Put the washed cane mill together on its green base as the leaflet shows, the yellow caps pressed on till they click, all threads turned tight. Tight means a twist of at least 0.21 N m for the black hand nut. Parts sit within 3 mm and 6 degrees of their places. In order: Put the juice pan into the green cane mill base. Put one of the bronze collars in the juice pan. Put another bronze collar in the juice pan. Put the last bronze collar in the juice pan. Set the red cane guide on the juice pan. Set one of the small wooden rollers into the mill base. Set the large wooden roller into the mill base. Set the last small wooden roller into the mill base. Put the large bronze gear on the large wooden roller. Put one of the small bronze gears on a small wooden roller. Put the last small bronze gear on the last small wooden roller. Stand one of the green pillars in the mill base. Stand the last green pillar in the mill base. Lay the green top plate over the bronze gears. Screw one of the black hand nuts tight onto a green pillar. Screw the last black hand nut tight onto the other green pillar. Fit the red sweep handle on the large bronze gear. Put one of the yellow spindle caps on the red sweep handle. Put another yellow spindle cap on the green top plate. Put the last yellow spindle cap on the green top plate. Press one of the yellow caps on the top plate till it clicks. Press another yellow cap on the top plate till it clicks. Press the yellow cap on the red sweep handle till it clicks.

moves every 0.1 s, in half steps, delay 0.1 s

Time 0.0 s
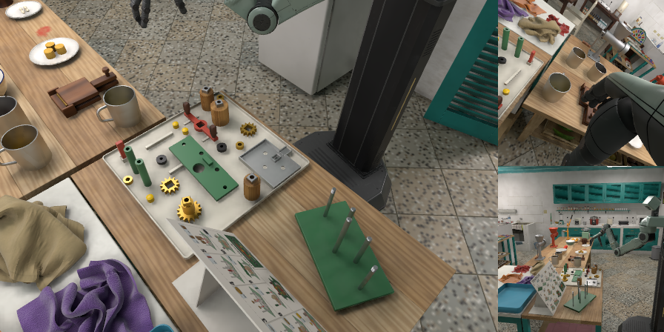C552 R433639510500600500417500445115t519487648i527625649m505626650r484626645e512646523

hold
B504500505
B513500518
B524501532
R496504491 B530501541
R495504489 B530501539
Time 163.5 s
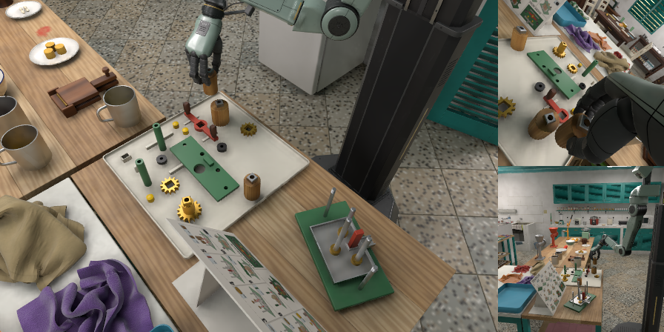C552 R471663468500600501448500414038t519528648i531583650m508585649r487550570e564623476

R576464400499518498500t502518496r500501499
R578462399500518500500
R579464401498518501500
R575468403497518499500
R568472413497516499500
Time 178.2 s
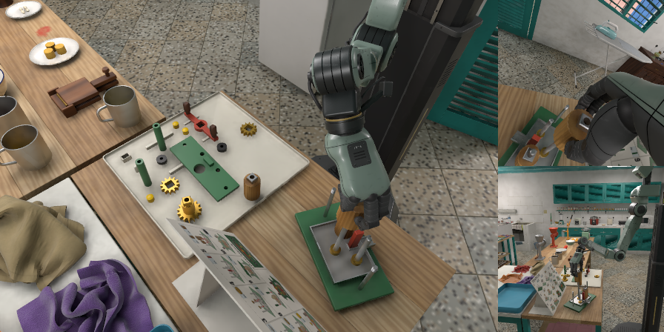C552 R552643342507600502527500404050t520521649i531590650m508590650r487552567e574620437

hold
R501500502
R502504503
R502506503502502499500
R501508502
R500508500
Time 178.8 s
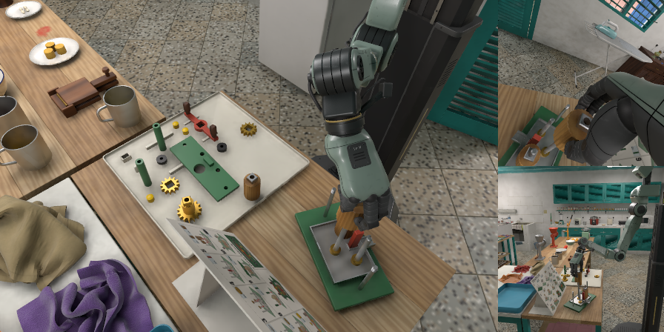C552 R552644342507600502527500404050t520521649i531590650m508590650r487552567e575621437

R500508500
R500506500
Rt501523495m500489497
hold
hold
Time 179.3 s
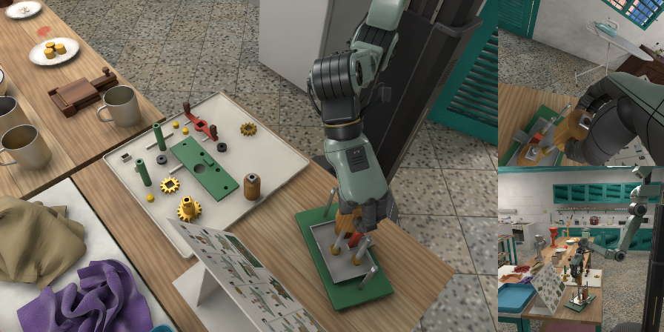C552 R553647342507600503526501404050t520521649i531590650m508590650r487552567e575621438

R500520500
R500542500
R500556500
R500562500
R500564500498500501500
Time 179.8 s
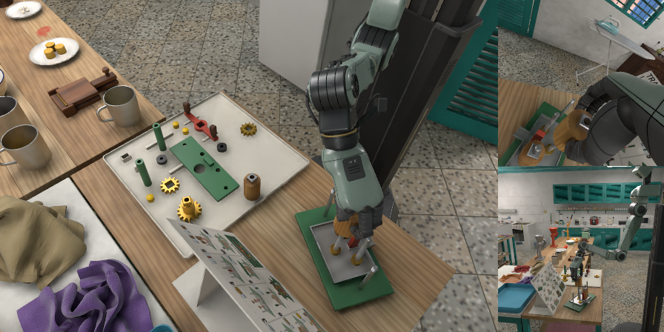C552 R553654342507600503527501404050t520521649i531590650m508590650r487552567e576622440

R500564500
R500564500
R500564500
R500560500
R500554500
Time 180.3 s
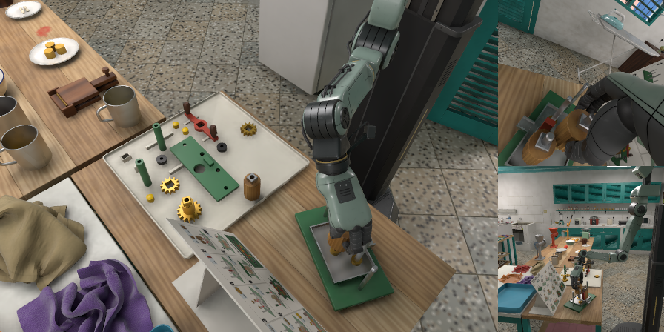C552 R553673342507600503527501404050t519521649i531589650m509590650r487552567e578623443

R500538500
R500522500
R500508500
R500502500
hold
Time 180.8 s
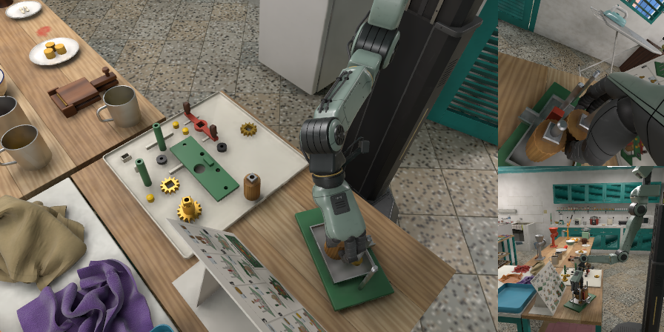C552 R553682342507600502527500404050t519521649i531589650m509590650r487552567e578623443

hold
Rt501512498i499494499m500494499
Rt500501500i500499500m500499500
R500498500t500499500i500501500m500501500
Ri500501500
R500500500t500500499i500501500m500501500
R500496500t500499500i500501500m500501500
R500476500t500496500i500506500m500505500r500500501
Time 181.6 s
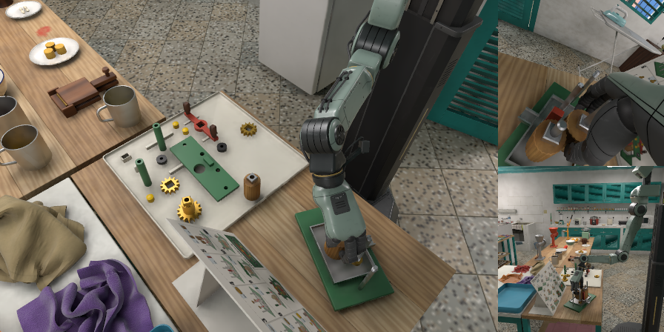C552 R553682342507600502527500404054t519518648i531591650m509592650r487552567e578623443

R500454500i500505500m500505500r500498505
R500440500t500498500m500503500r500498506
R500432500r500499506
R498426501t500501500r500499507
R488430503500502500500t500503500i500498500m500498500r500498507
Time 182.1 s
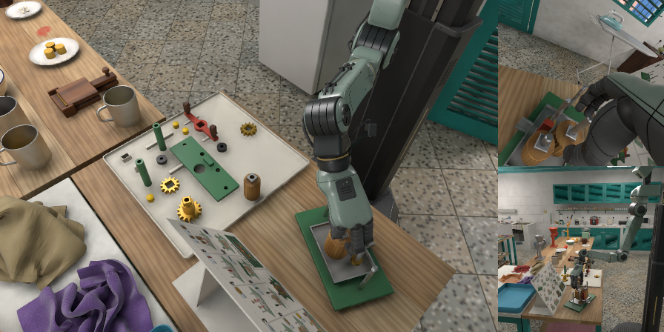C552 R553667342507600502526500404062t519515649i531596650m509596650r487550574e578623443

R447466518501516504500t500501500i500499500m500499500
R408506534500528507500t500507500i500497500m499497500r500499501
R392528546499532510500t500501500i500499500m500499500r500500501
R389532553500534512500t500501500m500499500
R398532564500536512500t501509499i499494499m500495499r500500499
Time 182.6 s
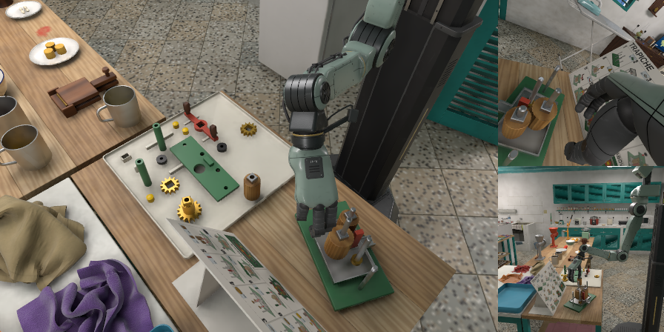C552 R532664350501600500506500400055t519520649i531594650m508594650r487548579e576623446

R408532574500536512500t500501500i500498500m500499500r500501500
R421532587502534513500t500504500i500497500m500497500r500500499
R432532597502532513500t500496500i500501500m500501500r500500501
R440530599503530512500
R449526590504528509500i500501500
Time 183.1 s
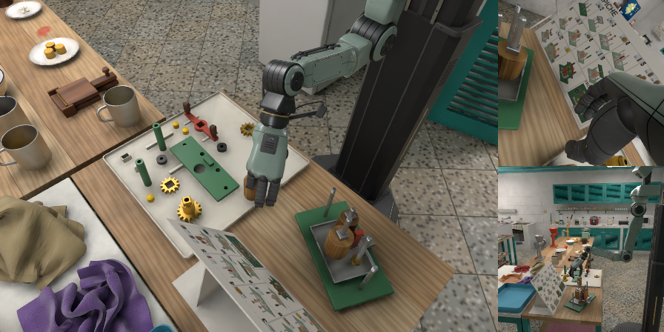C552 R509672372492600502474500403050t520522648i531591650m508591650r487548579e580626457

R464520569503522508500
R476514544503514505500
R488508522
hold
R500502500501500502500
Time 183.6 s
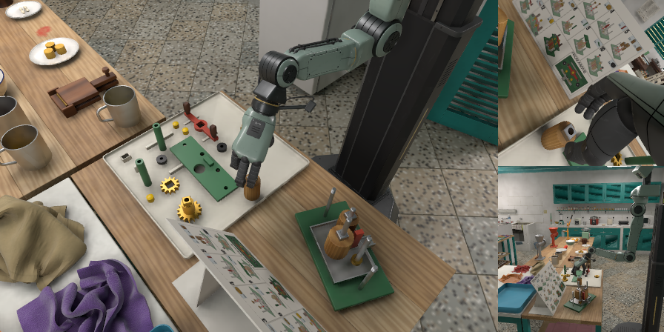C552 R502676386488599505461500408052t520520648i531592650m508592649r487548580e585627463

R500500500
R501504502
R501522502
R501542502
R498546501
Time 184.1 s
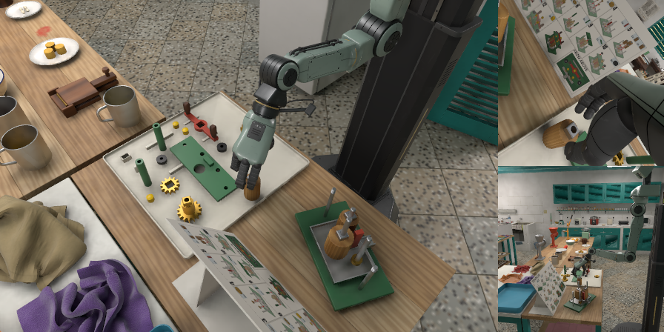C552 R502679386488599506461500408052t520520648i531592650m508592649r487548580e585627463

R498540501t500502500i500499500m500499500
R500526500t500505500i500495500m500495500
R502514499m500492500
R502506499i500495500m500496500
Rt500503500i500495500m500496500
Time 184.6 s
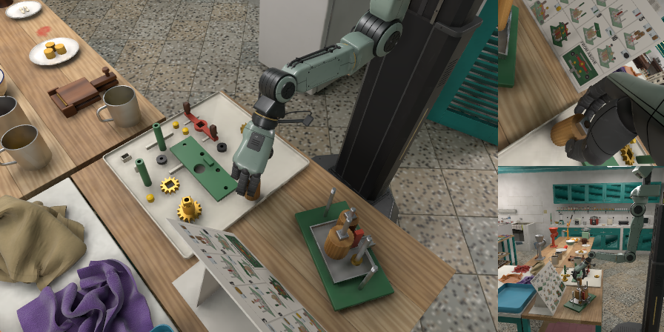C552 R502687386488599506461500408043t520524648i531587650m508586649r487548580e586627463

R500502500m500501500
Rt500499500i500501500
Rt500506499i500498499m500497499r500500499
Rt501513498i499494499m500493499r500500496
Rt501518496i499491498m500491497
R500494500m500492498r500500496
